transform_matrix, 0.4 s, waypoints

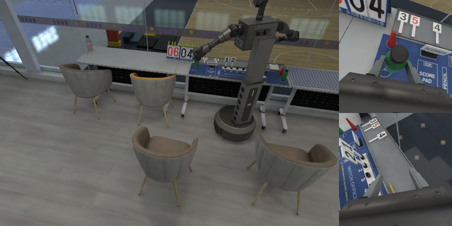R 420 -311 960, 52 47 -71, 67 -74 0, 72. L 524 416 897, 56 -31 -77, -47 -88 1, 55. Base. Camera -1819 1501 2269, 71 -21 -67, -29 -96 0
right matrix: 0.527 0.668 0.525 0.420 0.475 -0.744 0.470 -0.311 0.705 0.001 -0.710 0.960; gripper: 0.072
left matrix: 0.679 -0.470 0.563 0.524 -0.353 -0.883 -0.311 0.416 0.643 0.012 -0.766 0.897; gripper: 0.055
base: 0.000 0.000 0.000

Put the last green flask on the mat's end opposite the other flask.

right matrix: 0.527 0.668 0.526 0.420 0.475 -0.744 0.470 -0.311 0.705 0.002 -0.709 0.960
left matrix: 0.616 -0.494 0.613 0.517 -0.352 -0.869 -0.348 0.448 0.704 -0.001 -0.710 0.859; gripper: 0.078
